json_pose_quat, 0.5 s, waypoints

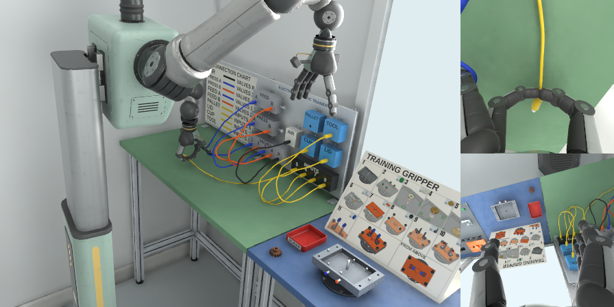R 479 -311 1337, 0 0 -100, 0 100 0, 126, tips 0 -75 145, 23 74 147, 0 74 147, -23 74 147. L 374 308 891, 5 8 -100, -98 -21 -6, 0, tips 0 10 128, 23 -103 129, 0 -3 130, -23 -103 129. Base. Camera -312 -1207 1707, 46 78 -42, 88 -48 6
{"right": {"position": [0.479, -0.311, 1.337], "rotation": [0.001, 0.000, -1.000, 0.000], "gripper": 0.126, "thumb": [0.000, -0.075, 0.145], "index": [0.023, 0.074, 0.147], "middle": [0.000, 0.074, 0.147], "ring": [-0.023, 0.074, 0.147]}, "left": {"position": [0.374, 0.308, 0.891], "rotation": [0.047, -0.777, 0.628, 0.007], "gripper": 0.000, "thumb": [0.000, 0.010, 0.128], "index": [0.023, -0.103, 0.129], "middle": [0.000, -0.003, 0.130], "ring": [-0.023, -0.103, 0.129]}, "base": [0.000, 0.000, 0.000]}

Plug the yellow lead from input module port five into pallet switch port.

{"left": {"position": [0.374, 0.308, 0.892], "thumb": [0.000, -0.006, 0.117], "index": [0.023, -0.105, 0.127], "middle": [0.000, 0.020, 0.111], "ring": [-0.023, -0.104, 0.128]}}
